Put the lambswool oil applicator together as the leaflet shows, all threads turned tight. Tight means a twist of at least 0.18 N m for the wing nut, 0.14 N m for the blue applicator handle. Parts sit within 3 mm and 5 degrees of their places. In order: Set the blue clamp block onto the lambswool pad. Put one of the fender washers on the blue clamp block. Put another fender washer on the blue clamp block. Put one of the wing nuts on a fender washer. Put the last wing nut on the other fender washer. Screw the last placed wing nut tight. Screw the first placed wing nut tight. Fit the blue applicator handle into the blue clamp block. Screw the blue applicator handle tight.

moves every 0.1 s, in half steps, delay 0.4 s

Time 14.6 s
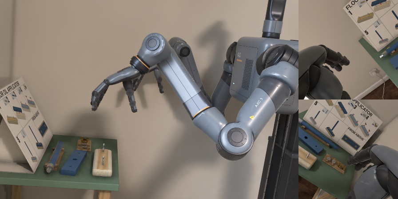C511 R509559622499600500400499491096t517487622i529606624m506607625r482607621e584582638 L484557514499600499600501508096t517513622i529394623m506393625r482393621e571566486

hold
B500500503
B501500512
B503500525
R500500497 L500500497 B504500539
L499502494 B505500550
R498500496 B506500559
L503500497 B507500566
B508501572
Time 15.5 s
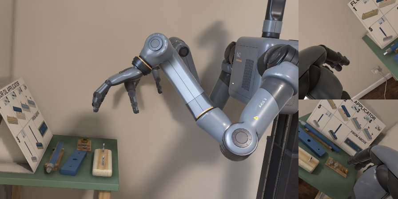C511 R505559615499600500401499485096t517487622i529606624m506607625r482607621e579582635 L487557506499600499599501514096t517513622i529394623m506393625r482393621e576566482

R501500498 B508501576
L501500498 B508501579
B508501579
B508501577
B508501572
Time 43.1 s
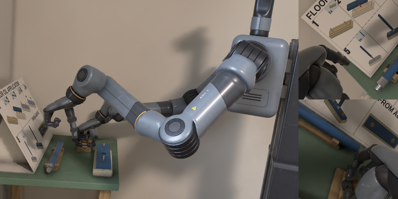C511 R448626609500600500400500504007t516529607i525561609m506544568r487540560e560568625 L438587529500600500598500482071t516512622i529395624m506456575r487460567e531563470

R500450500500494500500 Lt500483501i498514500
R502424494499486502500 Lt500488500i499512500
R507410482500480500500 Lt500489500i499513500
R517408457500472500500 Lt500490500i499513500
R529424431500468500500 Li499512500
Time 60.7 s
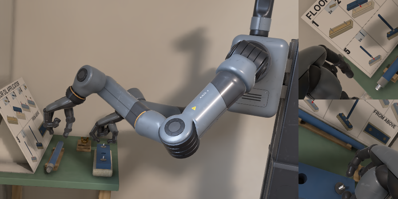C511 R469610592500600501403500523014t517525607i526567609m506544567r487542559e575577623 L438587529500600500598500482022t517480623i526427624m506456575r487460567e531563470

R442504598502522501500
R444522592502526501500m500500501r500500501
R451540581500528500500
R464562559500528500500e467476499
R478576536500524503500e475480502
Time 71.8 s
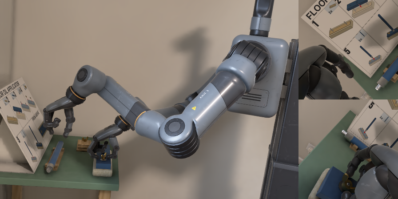C511 R474617556500600500400500492014t518525608i526567609m506544574r487540566e562571623 L438587529500600500598500482022t517480623i526427624m506456575r487460567e531563470

R448470587500506500500e486476538
R448490613500506500500e495476550
R447498620500504500500
R448500618500504500500
R449498614500506500500
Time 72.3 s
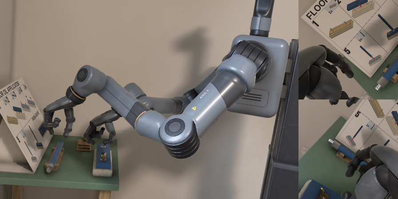C511 R467603563500600499400500495014t518525608i526567609m506544574r487540567e558566627 L438587528500600500598500482022t517480623i526427624m506456575r487460567e531563470

R451498612502506501500
R451500615502506501500
R450500617500506500500
R450500617500506500500
R458512613502506501500
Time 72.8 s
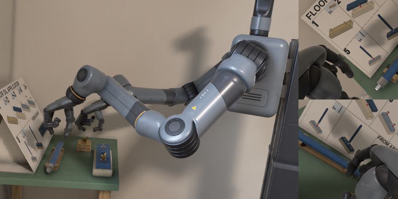C511 R452602594500600499400500500014t518525608i526567609m506544574r487540567e557560637 L438587529500600500598500482022t517480623i526427624m506456575r487460567e531563470

R469530612502506501500
R494554589500506500500
R522578555502506501500e521516509
R535586524502506501500
R529574509
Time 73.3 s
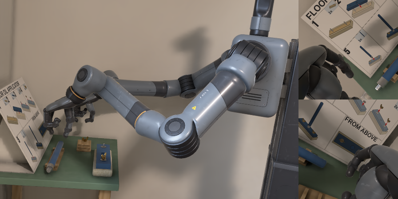C511 R440604626501600500400501506014t518525608i526567609m506544574r487540567e552553641 L438587529500600500598500482022t517480623i526427624m506456575r487460567e531563470

R514548502
R504522498
hold
hold
R502500501
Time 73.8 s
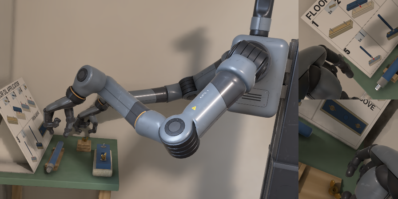C511 R444623637501600500400500510014t518525608i526567609m506544574r487540567e556557641 L438587529500600500598500482022t517480623i526427624m506456575r487460567e531563470

hold
hold
R500502497500504500500
R501504496499508502500
R501506496499508502500
R501506496500508500500
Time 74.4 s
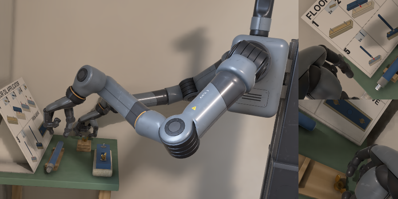C511 R444624636500600500400500510014t518525608i526567609m506544574r487540567e556557640 L438587529500600500598500482022t517480623i526427624m506456575r487460567e531563470

R499508494
R498510496
R498510499
R500510500
R501510498
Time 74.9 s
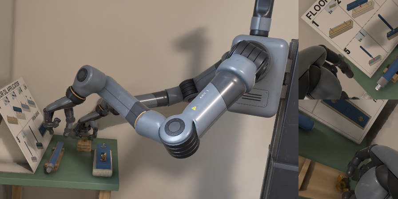C511 R444625636500600500401500516014t518525608i526567609m506544574r487540567e556559638 L438587529500600500598500482022t517480623i526427624m506456575r487460567e531563470

R501510498
R501512498
R500500500
hold
hold
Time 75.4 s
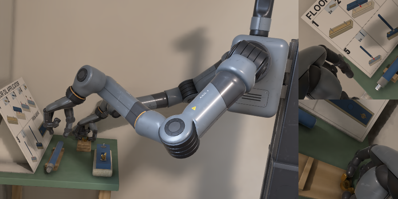C511 R444628635500600500401500516014t518525608i526567609m506544574r487540567e556559637 L438587529500600500598500482022t517480623i526427624m506456575r487460567e531563470

hold
hold
hold
Rt500501500i500499500
Rt500505500i500495500
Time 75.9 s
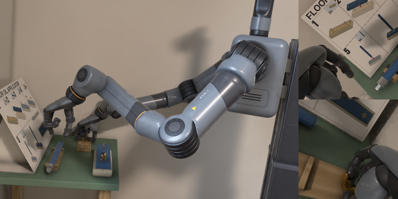C511 R444628635500600500401500516014t517525608i526567609m506544574r487540567e556559637 L438587529500600500598500482022t517480623i526427624m506456575r487460567e531563470

hold
Ri500495500
Ri500495500
R500502500t500501500i500495500
R500504500t500502500i500495500
Rt500499500i500499500
Rt500501499i500498499m500500499r500500499
Rt501503498i500497497m500500497r500500497
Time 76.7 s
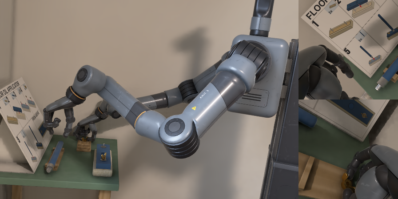C511 R444628635500600500401500516005t517530608i525560609m506544574r487540567e556559637 L438587529500600500598500482022t517480623i526427624m506456575r487460567e531563470

Ri500497498
R503502500t501505499i500496499m500500497r500500497
Rm500500497r500500497
Rm500500497r500500497
Rt500504499m500500497r500500497
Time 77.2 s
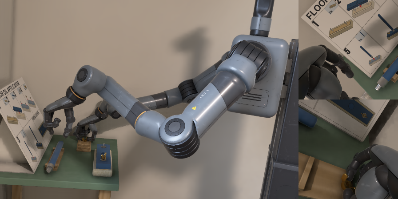C511 R444629635500600500401500516004t517531607i525558608m506544572r487540565e556559637 L438587529500600500598500482022t517480623i526427624m506456575r487460567e531563470

R500500500
R501488496i500495498m500500497r500501497
R502470488500498500500m500500497
R505458463500486500500t501502500i500497499
R512456432500470500500m500500501r500501501
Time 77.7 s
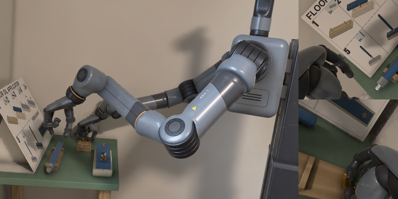C511 R444628635500600500401500516003t517531607i525558609m506544568r487540560e556559637 L438587529500600500598500482022t517480623i526427624m506456575r487460567e531563470

R530460411500458500500m500500502
R547466403500450500500t501503499r500500502
R562468403500450500500i500496498m500500501
R571470408500452500500t502504498e530496536
R569468414498452499500m500500499r500501499e523490532
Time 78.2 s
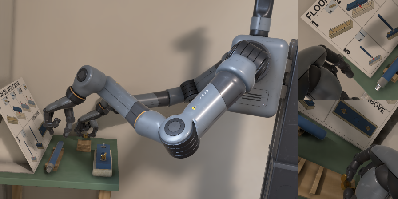C511 R446620624500600500400500501003t517531608i525557609m506544566r487541558e560560641 L438587529500600500598500482022t517480623i526427624m506456575r487460567e531563470

R561468418498454499500t501505498i499495498m500500498r500501498e511488525
R544478435498464499500e503492513
R529494456500474497500m500501498r500501498
R514502477500484497500t501504499i500496498
R505502491t501503499i500497498
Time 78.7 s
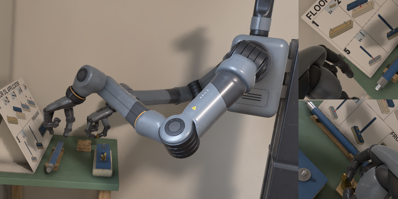C511 R463612600499600500409499458003t517531607i525557609m506544566r487542559e567559649 L438586529500600500598500482022t517480623i526427624m506456575r487460567e531563470

Rt501502499i500498498m500499502r500499502
Rm500499503r500499503
Rm500499503r500499503
R501502498m500500502
R504504495
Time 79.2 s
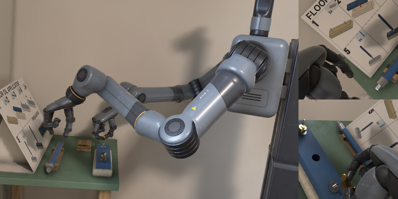C511 R469610592500600500418500443003t517531607i525557609m506545564r486543557e566558650 L437587529500600500598500482022t517480623i526427624m506456575r487460567e531563470

R506504492
R506504492
R505504494
R504504495
R501506496
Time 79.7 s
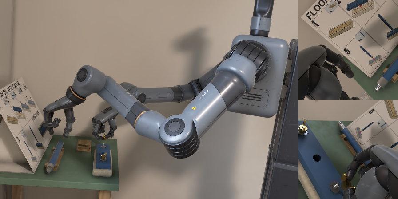C511 R469611591500600500417500444003t517531607i525557609m506544568r487542560e567559649 L437587529500600500598500482022t517480623i526427624m506456575r487460567e531563470

R497508497
R496508499
R494508501
R496508499
R498510499
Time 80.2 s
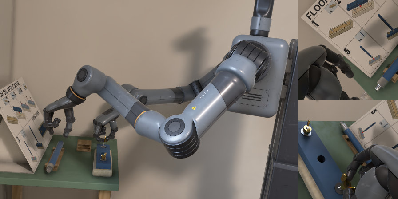C511 R470613590500600500417500444003t517531607i525557609m506544568r487542560e567560649 L438587529500600500598500482022t517480623i526427624m506456575r487460567e531563470

R500510500
R500512500
R500510500
R500510500
R500508500
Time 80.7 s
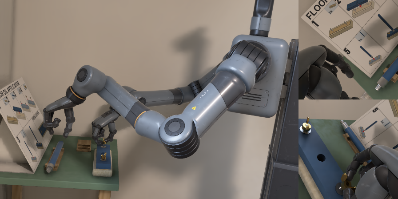C511 R469615590500600500417500444003t517531607i525557608m506544568r487542560e566560648 L438587529500600500598500482022t517480623i526427624m506456575r487460567e531563470

hold
hold
hold
Rt501501500i500499500
Rt500499500i500501500
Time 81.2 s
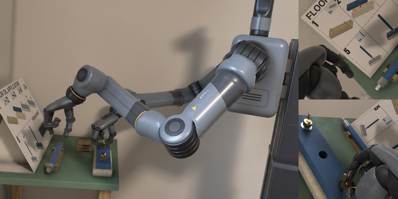C511 R469617590500600500417500444003t517531607i525557608m506544568r487542560e567561647 L438587529500600500598500482022t517480623i526427624m506456575r487460567e531563470

hold
Rt500498500i500502500
Rt500497500i500503500
Rt500496500i500504500
Rt501495500i501507500m500500503r500499503
Rt501498501i501506501m500499505r500499505
Rt500500501m500500505
R500498500i500502501m500500504r500500503
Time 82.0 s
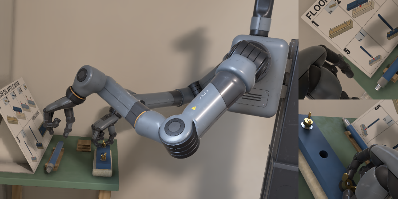C511 R469617590500600500417500444009t517527607i525560608m506544568r487542560e567561647 L438587529500600500598500482022t517480623i526427624m506456575r487460567e531563470

R497484495t500501500i500501500
R491466490
R466468469r500500501
R438484446
R412490468
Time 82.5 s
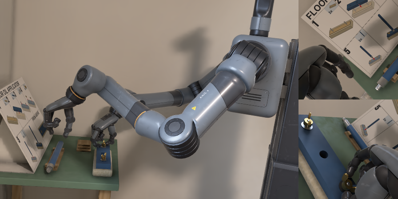C511 R469616589500600500417500444014t517525608i526567609m506544574r487541566e566561647 L438587529500600500598500482022t517480623i526427624m506456575r487460567e531563470

R399484518
R414480550494486495500
R444482555485464490500
R474484541484452492500
R495488519485448496500
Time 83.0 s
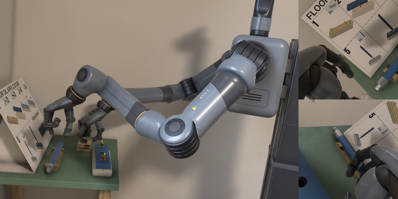C511 R451611584501600501418501443014t517525608i526567609m506544575r487541567e551555636 L437587528500600500598500482022t517480623i526427624m506456575r487460567e531563470

R511492506489446501500
R528492495496440507500
R545494490506434515500
R560496485510442516500
R572498479511456512500
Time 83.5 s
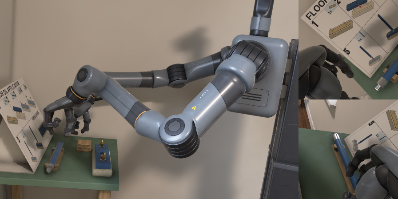C511 R445607593509599491447497415014t517525608i526567609m506544575r487541567e537540625 L437587529500600500598500482022t517480623i526427624m506456575r487460567e531563470

R572500476508474506500
R560500477
R538502485e526514532
hold
hold
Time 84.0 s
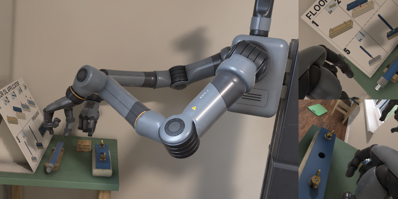C511 R460606588500600499490499401014t517525608i526567609m506544575r487541567e544546634 L438587529500600500598500482022t517480623i526427624m506456575r487460567e531563470

hold
R500500500500500500500
Rt500499502i500503504
Rt499491511i501513513
Rt499477515i502527515
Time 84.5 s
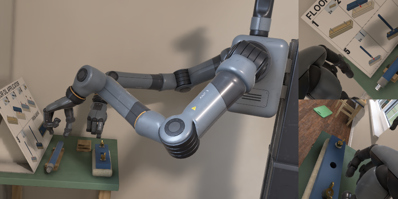C511 R465606586500600500490500400014t517525608i526567609m506544575r487541567e547548638 L437587529500600500598500482022t517480623i526427624m506456575r487460567e531563470

Rt500469511i503530509
Rt501474504i502523502
Rt501485500i501511499
Rt500494499
Rt500497499
hold
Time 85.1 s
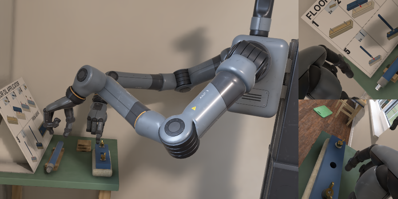C511 R465606586500600500490500400056t516499623i528598625m506544575r487541567e547548638 L437587529500600500598500482022t517480623i526427624m506456575r487460567e531563470

hold
R507496504500492500500t500504501i500499500 L517508511
R512494507500482500500t500513501i499494501 L536516525
R517494511502472501500t500517501i499489501 L558526540500498500500
R520496514500468500500t500514501i499486501 L573534550500496500500
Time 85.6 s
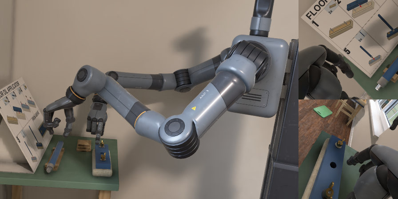C511 R465606586500600500490500400070t517488622i529605624m506544575r487541567e547548638 L438587529500600500598500482022t517480623i526427624m506456575r487460567e531563470

R517502511500474500500t500513500i499488500 L585540560
R511508506500482500500t500513500i499489500 L590544564500498500500
R506508502t500511500i499489500 L593546567500496500500
Rt500509500i499488500 L594546565
Rt500501500i499490500 L588542560498498499500e535522521
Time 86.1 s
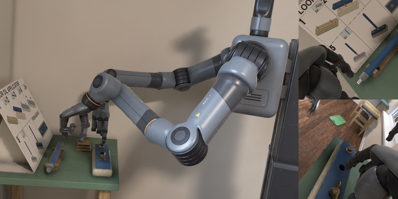C511 R469606589500600500513500401043t517507624i527589625m506544575r487541567e546547638 L453594540500600500599500483022t517480623i526427624m506456575r487460567e539570472

Rt500499500i500495500 L577542554498498499500e529518519
Rt500501500i500497500 L553540539500498500500
Rt500499500 L530540523
Rt500503499i500495499m500500499r500500499 L514524509
Rt500502500i500500499m500500501r500499500
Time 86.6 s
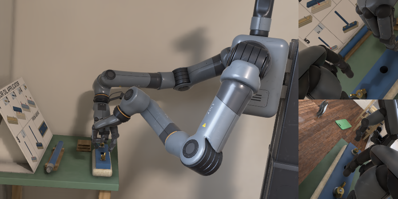C511 R469607589500600500516500401025t517517624i526574625m506544575r487541567e545546637 L477606556500600500599500486022t517480623i526427624m506456575r487460567e549577478

Ri500501500m500500501 L500500500
hold
hold
L488500498
L478500498
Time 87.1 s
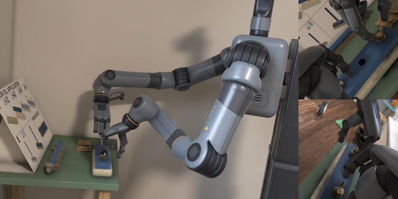C511 R469607589500600500516500401022t517519624i526572625m506544575r487540567e545546637 L481612559500600500599500487022t517480623i526427624m506456575r487460567e552578479

L483500499
hold
hold
hold
L503506500
L503518500
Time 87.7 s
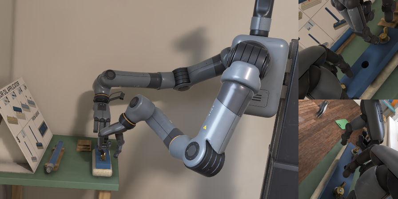C511 R469607589500600500516500401022t517520624i526573625m506544575r487540567e545546637 L478612559500600500599500486022t517480623i526427624m506456575r487460567e550578480

L502520501
L503514500i500500501
L503514500i500499501
Li500499501
hold
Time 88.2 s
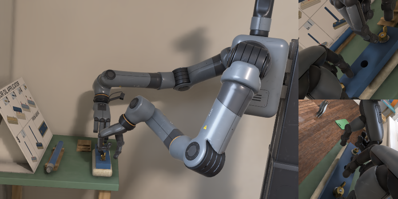C511 R469607589500600500516500401022t517520624i526573625m506544575r487540567e545546637 L478613559499600500599501487021t517480623i526428624m506456575r487460567e551578480

R497502503 L503516500i500498501
R499502507 L504520498
R499502510 L504522498
R500504513 L504524498i500497501
R500504513
R498504512
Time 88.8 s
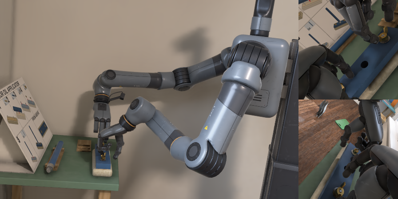C511 R469607589500600500516500401022t517520624i526573625m506544575r487540567e546546638 L478613559498600501599502487021t517480623i526429624m506456575r487460567e551578480

R498504512 L503526500
R497504513 Li500497502
R498504512 Li500496502
R498504512
R498506512
